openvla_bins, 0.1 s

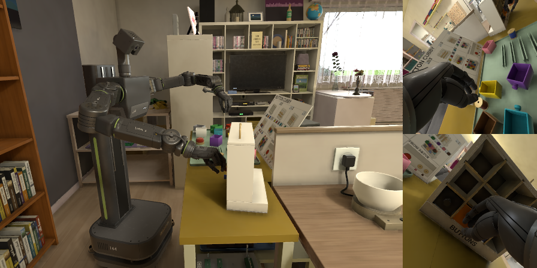R 65 127 846, 51 85 15, 84 -46 -28, 7, tips 12 30 105, 20 49 105, 5 49 105, -9 35 55, -18 32 49. L 137 -133 1367, 10 98 16, -56 -7 82, 6, tips 12 -31 104, 20 -48 105, 5 -49 105, -8 -34 55, -18 -33 50. Base. Camera 1200, -2 -96 -27

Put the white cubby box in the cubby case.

128 128 128 128 128 128 23 128 128 128 128 128 128 128 128 128 128 127 129 128 128 128 128 128 128 128 128 128 16 128 128 128 128 128 128 128 128 128 128 128 128 128 128 128 128 128 128
